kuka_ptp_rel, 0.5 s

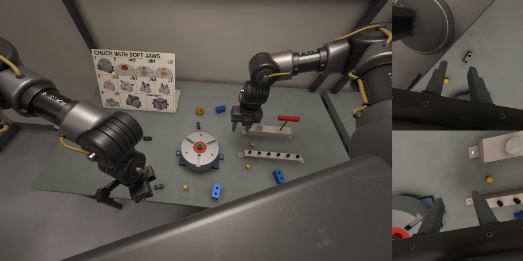R joints 91 48 -112 114 -70 -8 -4, 446 -326 938, 0 0 -100, -35 -94 0, 48. L joints 97 3 -114 138 -69 -12 139, 301 91 972, 0 1 -100, 99 13 0, 36. Torso joints 828. Base. Head -17 56. Camera 118 -22 1512, 54 -17 -82, -30 -96 0

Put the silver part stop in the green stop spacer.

R: PTP_REL {A1 -1.80, A2 11.14, A3 2.41, A4 -9.68, A5 -0.30, A6 2.39, A7 31.48}
L: PTP_REL {A1 0.04, A2 0.01, A3 0.04, A4 0.00, A5 0.00, A6 0.07, A7 0.00}
